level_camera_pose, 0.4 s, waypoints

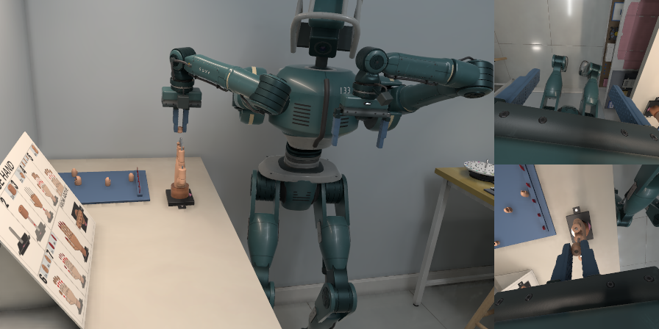R -177 354 1244, -4 99 12, 96 1 27, 15. L 310 306 1061, 0 100 0, -100 0 -6, 110. Base. Camera 586, 3 34 94, 100 -7 0
R456588561496599512596501527015 L577577515500600500400500494110 B500500500

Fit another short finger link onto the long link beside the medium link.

R456589561497599512596500527008 L577576515
